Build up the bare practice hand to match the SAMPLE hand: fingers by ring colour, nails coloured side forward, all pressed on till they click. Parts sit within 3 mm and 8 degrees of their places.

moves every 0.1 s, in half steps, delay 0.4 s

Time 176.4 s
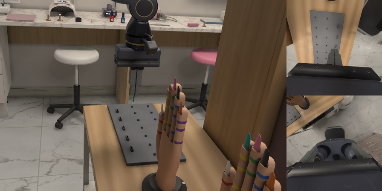C524 R452511343500600500484500401110e404473286 L504580445500600501404500473001e436484435

L531426422
L529430423
L529430425499500498500
L529432425
L526444433
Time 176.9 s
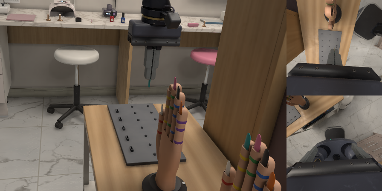C524 R452512343500600500484500401110e404473286 L514559423500600500404500473001e437482430

L521462443
L511496468
L502524489
L498524501
L496510501
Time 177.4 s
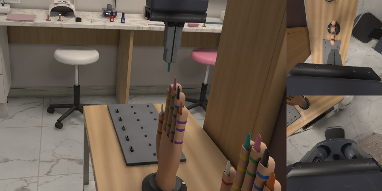C524 R452512343500600500484500401110e404473286 L521545407500600500404500473001e444483423

L497500499
hold
L497500499
L496508500
L496516500
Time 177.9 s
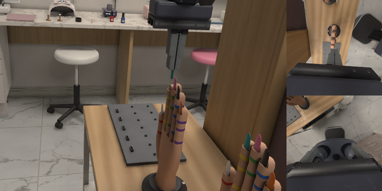C524 R452511343500600500484500401110e404473286 L521549405500600500404500473001e445484423

L496520500
L497518499
L500512500
L502510499
L500508500
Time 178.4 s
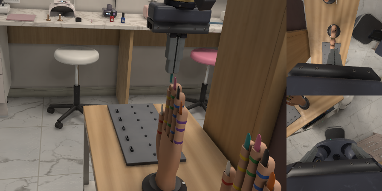C524 R452511343500600500484500401110e404473286 L521552405500600500404500473001e445484423

L498508501
L498506501
L497504499
L497502499
hold
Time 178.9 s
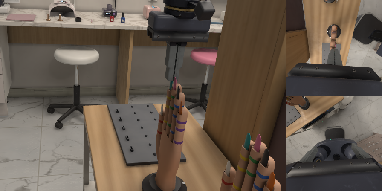C524 R452511343500600500484500401110e404473286 L522556405500600500404500473001e446484423

hold
hold
L497504499
L497512499498500501500
L497516499
L497522499
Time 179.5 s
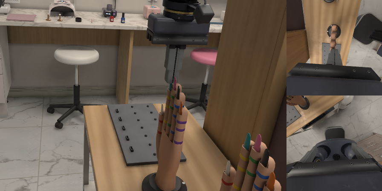C524 R452511343500600500484500401110e404473286 L522556405500600500404500473001e446484423

L497522499
hold
L499512498
L499504498
L497498499
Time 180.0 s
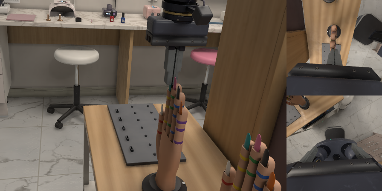C524 R452511343500600500484500401110e404473286 L521557405501600499404501473001e446484423

L497494499
hold
hold
L497494499500500500514
hold
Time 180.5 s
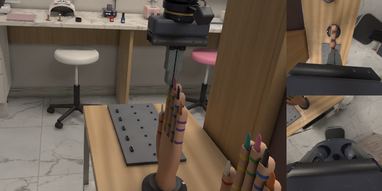C524 R453512343500600500484500401110e404474286 L521557406499600500404499473001e446485423

hold
hold
hold
hold
L497492499
L497482499
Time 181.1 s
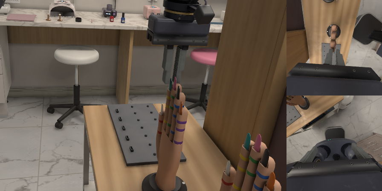C524 R452511343500600500484500401110e404473286 L521556405500600499404499473015e446484423

L497468497
L495454498
L483444496500500500540
L467440491500500500540
L448444486502500499540
L429458482502500499540
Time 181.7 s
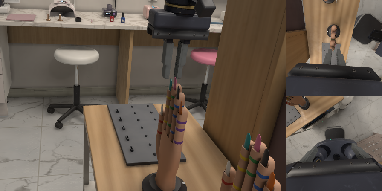C524 R452511343500600500484500401110e404473286 L521551405499600499404499473015e445484423

L417470478500500500528
L410480476
L419490479
L438496483
L460500490
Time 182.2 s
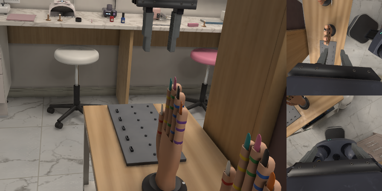C524 R452511343500600500484500401110e404473286 L509538402500600500404500473053e431478425

hold
L495498498
hold
hold
hold
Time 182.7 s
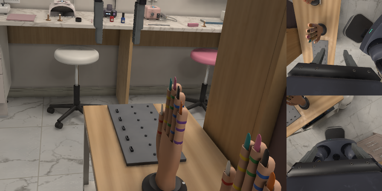C524 R452511343500600500484500401110e404473286 L493536398500600500404500473060e420476428

hold
hold
hold
hold
hold
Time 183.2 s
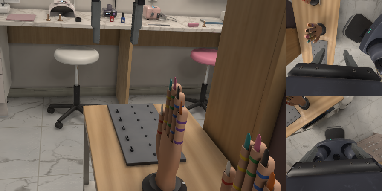C524 R452511343500600500484500401110e404473286 L492536397500600500404500473060e420476428

hold
hold
hold
hold
hold
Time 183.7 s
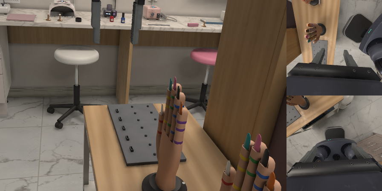C524 R452511343500600500484500401110e404473286 L493536397500600500404500473060e420476428

done
